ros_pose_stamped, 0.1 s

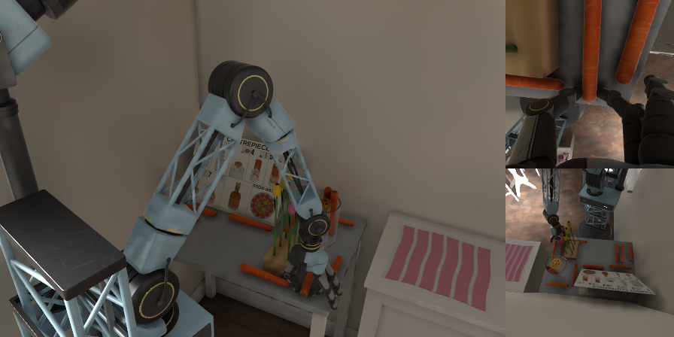R 552 -131 764, 0 0 -100, 37 -93 0, 22, tips 0 -24 176, 30 102 174, 0 21 178, -30 99 175. Base. Camera -316 -678 1806, 64 57 -51, 68 -74 2
pose: {position: {x: 0.5521, y: -0.1309, z: 0.7638}, orientation: {x: -0.982, y: -0.187, z: -0.001, w: 0.000}}
gripper: {position: 0.0216}
thumb: {thumb_x: 0.0000, thumb_y: -0.0241, thumb_z: 0.1758}
index: {index_x: 0.0303, index_y: 0.1016, index_z: 0.1737}
middle: {middle_x: 0.0000, middle_y: 0.0208, middle_z: 0.1780}
ring: {ring_x: -0.0303, ring_y: 0.0992, ring_z: 0.1748}
base: {forward: 0.0000, left: 0.0000, turn_left: 0.000}

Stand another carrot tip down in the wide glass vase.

pose: {position: {x: 0.5526, y: -0.1308, z: 0.7787}, orientation: {x: -0.982, y: -0.187, z: -0.024, w: 0.000}}
gripper: {position: 0.0069}
thumb: {thumb_x: 0.0000, thumb_y: -0.0171, thumb_z: 0.1737}
index: {index_x: 0.0303, index_y: 0.0992, index_z: 0.1747}
middle: {middle_x: 0.0000, middle_y: 0.0095, middle_z: 0.1745}
ring: {ring_x: -0.0303, ring_y: 0.0976, ring_z: 0.1756}
